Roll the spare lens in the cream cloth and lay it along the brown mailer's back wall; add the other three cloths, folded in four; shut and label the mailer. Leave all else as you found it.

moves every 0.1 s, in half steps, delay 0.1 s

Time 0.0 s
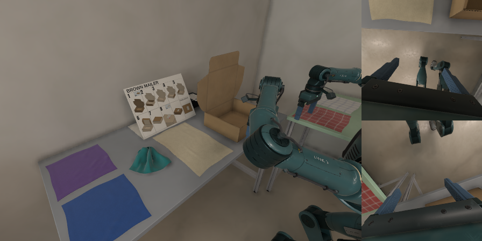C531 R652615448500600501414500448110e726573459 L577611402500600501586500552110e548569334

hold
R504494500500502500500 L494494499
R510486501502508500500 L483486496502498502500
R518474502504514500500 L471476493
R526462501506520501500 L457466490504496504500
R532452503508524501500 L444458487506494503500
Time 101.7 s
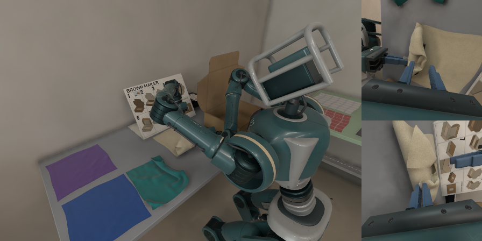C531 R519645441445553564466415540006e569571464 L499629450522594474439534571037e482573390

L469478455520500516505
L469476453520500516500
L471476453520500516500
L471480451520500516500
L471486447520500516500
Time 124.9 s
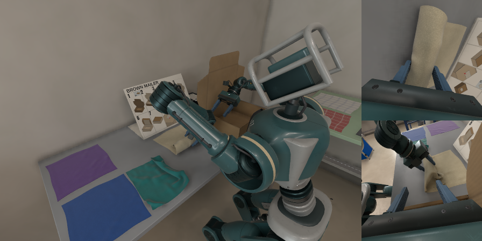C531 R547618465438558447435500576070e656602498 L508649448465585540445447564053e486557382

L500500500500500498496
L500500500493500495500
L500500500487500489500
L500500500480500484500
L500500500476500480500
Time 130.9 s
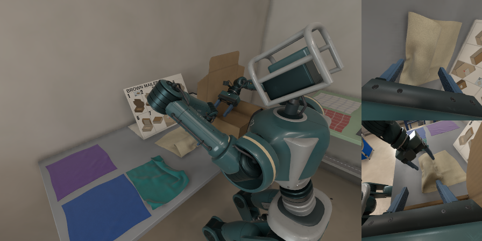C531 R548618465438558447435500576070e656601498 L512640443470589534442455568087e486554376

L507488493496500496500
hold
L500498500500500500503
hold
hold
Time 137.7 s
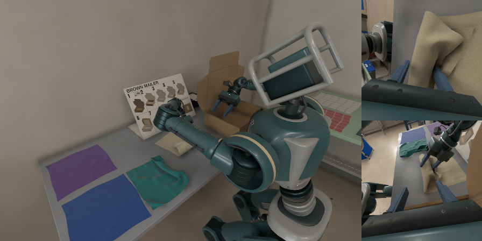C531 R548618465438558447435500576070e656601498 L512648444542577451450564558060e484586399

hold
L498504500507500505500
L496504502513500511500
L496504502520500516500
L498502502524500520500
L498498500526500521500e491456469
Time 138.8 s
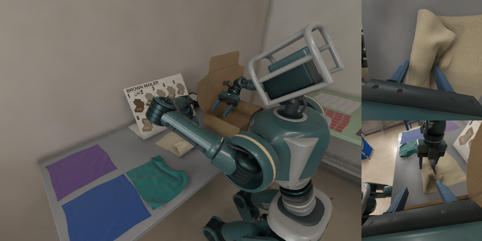C531 R547618465438558447435500576070e656601498 L511648445514598483437522574061e480572387

L498500502526498523500
L498500500524500524500e510462481
L498500500524500522500
L498500500526500521500
L498500500526500521500
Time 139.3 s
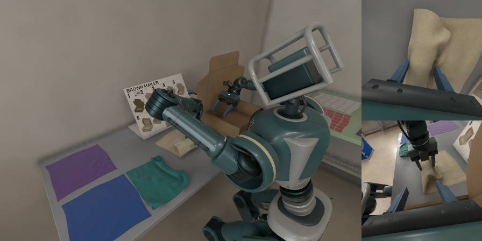C531 R547618465438558447435500576070e656601498 L510648445492599508435489575061e482563381

L498500500526500521500
L500502502526500521500
L500502502524500522500e515486505
L498502502524500522500e505500508
L496500502526500521500
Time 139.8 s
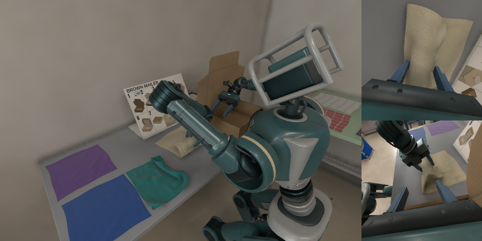C531 R548618465438558447435500576070e656601498 L510649445472591532441458568061e486556380

L498500502522500518500
L500500502515500513500
hold
L498502500502500502500
hold
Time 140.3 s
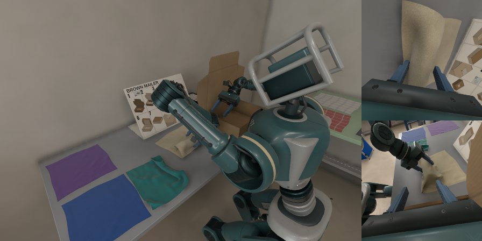C531 R547618465438558447435500576070e656601498 L510648446462581545447441561061e487556383

hold
L502494496496500498503
L503486494494500497507
L505478491495502492500
L505474489495502488508
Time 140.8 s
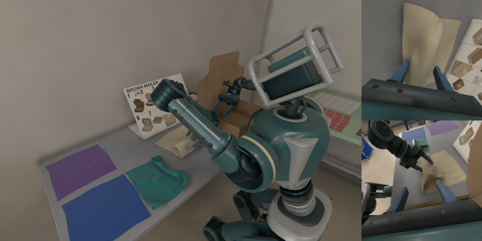C531 R547618465438558447435500576070e656601498 L511646445463583543446444563061e488555381

L501482488501506486500
L497494490507510485500
R500500500 L493498491509510485500e458528444
L493496491508510483500e454542438
L493496491508510483500e460542438
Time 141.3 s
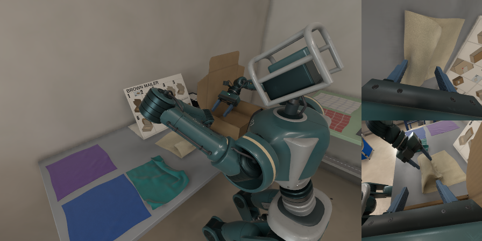C531 R548618465438558447435500576070e656601498 L510643442478585548444449565069e481557368

L493496491510512483500e468544437
L495496490510512483500e472542437
L495496488508510483503e476546438
L493496491509510485500e478552440
L493500491511510485500e482554442
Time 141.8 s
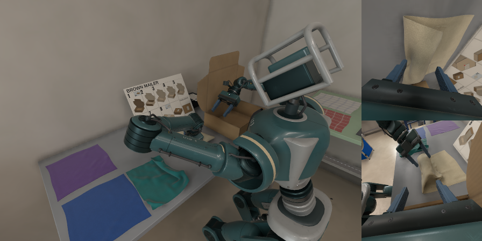C531 R548618465438558447435500576070e656601498 L508642439497582557443452566072e472569350

L491504493511510485500e488546445
L489508495513510485500
L488510497513510485500
L490512499511510485496e496544464
L494514505509508489500
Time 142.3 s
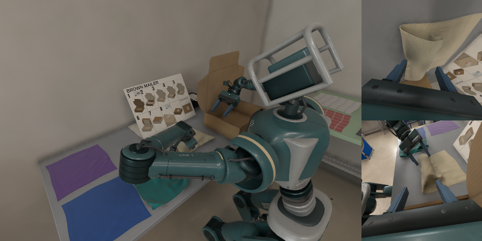C531 R548618465438558447435500576070e656602498 L505643437514575565443453567072e469582336

L497516508507504493496
L501516512
L503516512500500498500
L505510508
hold
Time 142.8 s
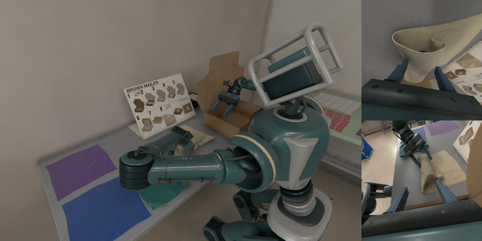C531 R548618465438558447435500576070e656601498 L505648440520571567442453567068e468587335

L500500500500500500497
hold
hold
L500500500500500500496
hold
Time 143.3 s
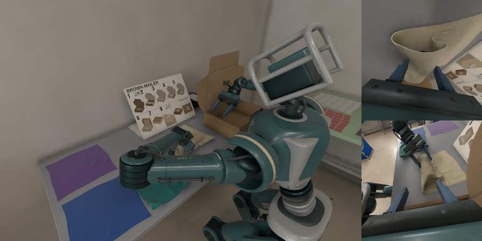C531 R548618465438558447435500576070e656601498 L505648440520571567442453567061e468587336

L500500500500500500496
hold
L500500500500500500496
hold
L500500500500500500496
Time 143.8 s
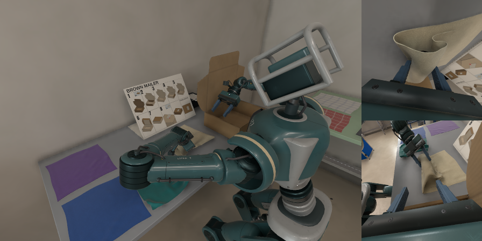C531 R548618465438558447435500576070e656601498 L505648440520571567442453567053e468587336

hold
L500500500500500500496
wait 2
L500496500
L500494500
L500492500
L500492500
L500494500
hold
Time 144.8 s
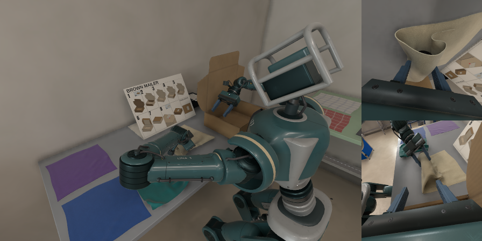C531 R548618465438558447435500576070e656601498 L505647440520572567442453567053e468587336

hold
L498498500
B499500500
B498500500
B496500500
B495500500
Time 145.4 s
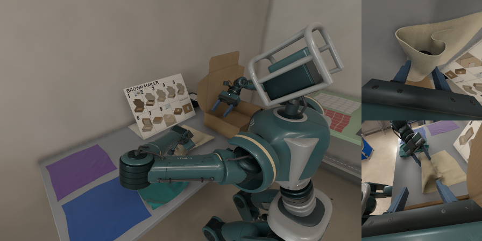C531 R548618464438558447435500576070e656601498 L505646440520572567442453567053e468587335

B493500500
B492500500
B491500500
B491500500
B491500500
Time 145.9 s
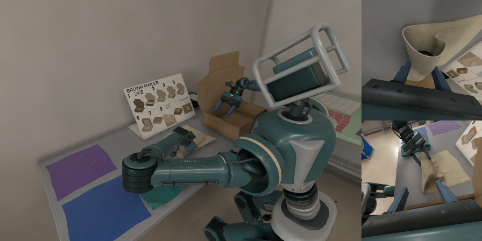C531 R550618461438558447435500576070e659601495 L508646437520571567442453567053e471587332

B490500500
B490500500
B490500500
B491500500
B492500500
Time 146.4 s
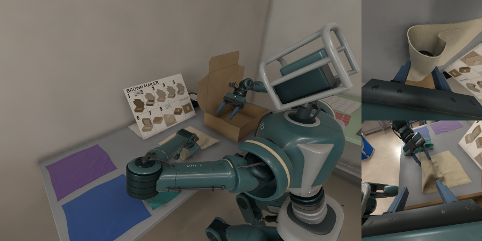C531 R554618457438558447435500576070e662601491 L511646432520571567442453567053e474587328

B493500500
B494500500
B495500500
B496500500
hold
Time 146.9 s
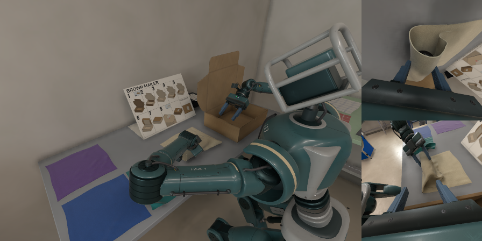C531 R556618454438558447435500576070e665601488 L514646430520571567442453567053e477587325

hold
B498500500
B495500500
B492500501
B491500501
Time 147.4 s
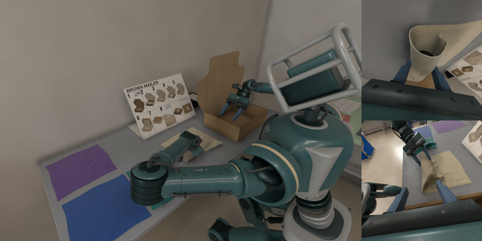C531 R557618453438558447435500576070e666601487 L515646429520572567442453567053e478587324

B491500500
B492500500
B493500500
B495500500
hold
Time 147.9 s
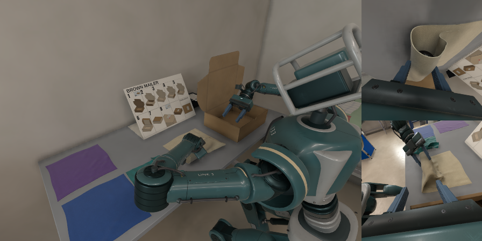C531 R560618450438558447435500576070e668601483 L518646425519571567442453567053e481587321

hold
hold
hold
R496502498504500502500 L498500500496500496500
R490506497508500501500 L498502502489500491500
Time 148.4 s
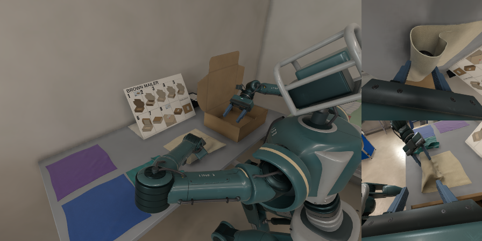C531 R561618449438558447435500576070e669601483 L518646425520572567442453567053e481587320

R481512494510500501500 L498502502482500486500
R475516492514502503503 L498502502478502482500
R471518491519502504500 L496502502476502480505
R469520489521502504500 L498502502476500478500
R467520489522502504500 L498502502476500478500
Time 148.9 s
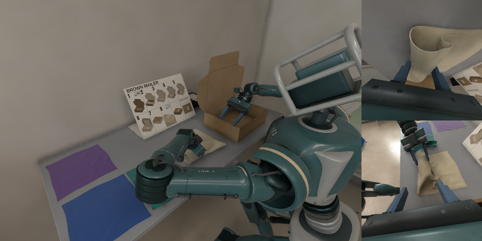C531 R555622448436562455436489576073e664601485 L517647425531578554437474573052e480585325

R467520489522502504500 L498502502476500480500
R467520491522502504500 L498504502476500480500
R467522491522502504503 L498504502474500481500e500498538
R467524489521502504500 L498504502474500481500
R467526489520504502500 L498504502476500480500
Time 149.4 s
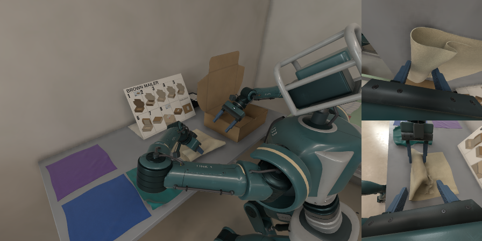C531 R546627445433568470438470573076e653599487 L517648426547581535435505576052e480586334

R466532485522504502500 L498504502476500478500
R468540483520504502500 L498502502474500479500
R470542483518504502500e450506501 L498502502474500481500
R476536484516504502500e454504501 L498502502476500480500
R483526488512504503500 L498502502476500480500
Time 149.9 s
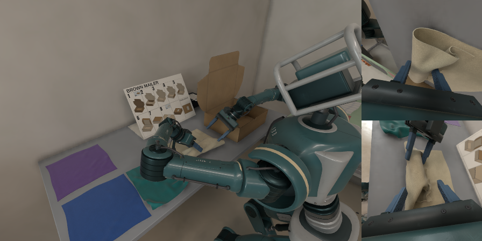C531 R536637441430570486441456568076e640600487 L516648427563576517439535571052e480589344

R487518493508502501500 L498500504476500480500
R494510497 L498500502480500484500
R500504498502500500500 L498500502487500489500
L500500500491500495500
R500500500 L500500500
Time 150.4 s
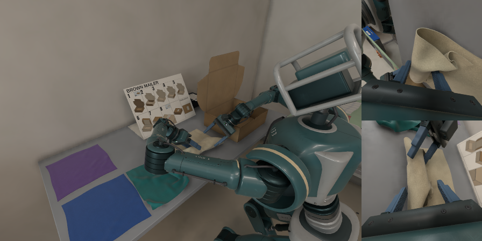C531 R534642438429570492443450565076e634601487 L516648428575566503447558562053e481593353

hold
hold
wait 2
R498502498
R494506497500500500497
R490512497
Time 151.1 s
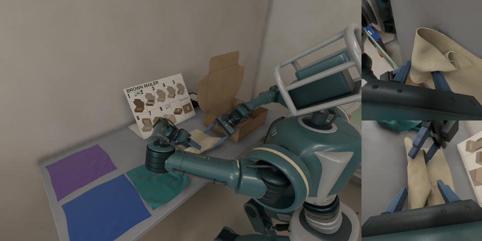C531 R533642438429570492443450565076e634602487 L516648428575566502447559561053e481593354

R485516495
R483516496
R483516496
R485516493
R485514493500500500497
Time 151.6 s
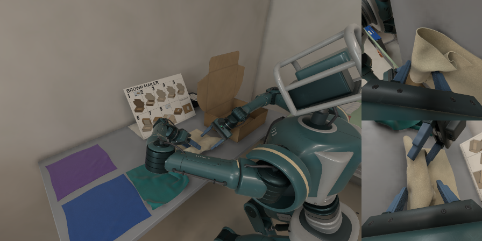C531 R529646437429570492443450565073e629604486 L516648428575566502447559561053e481593354

R487512495
R492510499
hold
hold
hold
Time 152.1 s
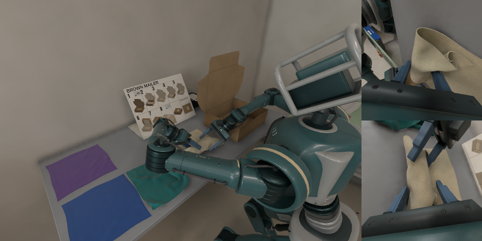C531 R528647436430571491442451565070e627605486 L516648428575566502447559561053e481593354

hold
R492508499500502502496
hold
R494506501502502502496
hold
R496504500500500502496
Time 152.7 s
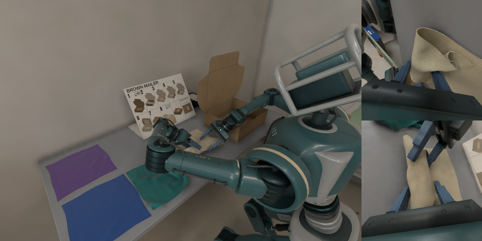C531 R527648436430571492442451565062e626606486 L516648427575566502447559561053e481593354

hold
R496502500500502502496
hold
R498500500500500502496
hold
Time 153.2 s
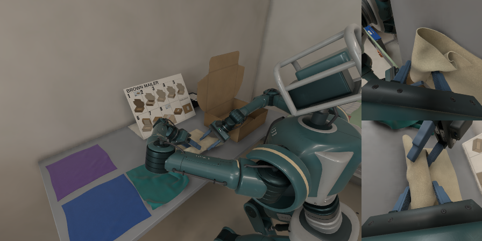C531 R527648436430571492443451566053e626606485 L516648427575566502447559561053e481593354

R500500500500500502496
hold
hold
hold
L500502500500500498511
hold
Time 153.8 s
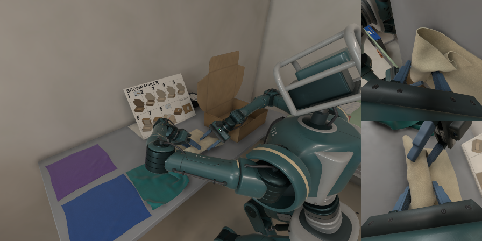C531 R527648436429570492443450566053e626606486 L516648428575566502447559561053e481593354

hold
hold
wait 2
R498502502495500494500 L494500501505500506509
R498502502489500489500 L488494499509500511516
R500502502482500484500 L486488499518500516500e497474472
